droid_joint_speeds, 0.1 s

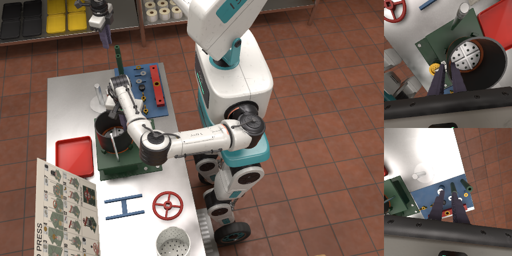R joints 114 67 -102 90 100 -100 52, 460 -420 254, 0 0 -100, -48 -88 0, 19. L joints 101 11 -99 92 100 -83 -31, 426 -14 171, 1 -1 -100, 93 -36 1, 17. Torso joints 388. Base. Camera 388 879 1409, -13 -56 -82, -98 22 1

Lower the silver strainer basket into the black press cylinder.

[0.00, 0.00, 0.00, 0.01, 0.00, 0.00, 0.00, 0.85, 0.11, 0.00, 0.03, -0.01, 0.11, -0.05, -0.02, 0.87, 0.000, 0.000, 0.000, 0.00]
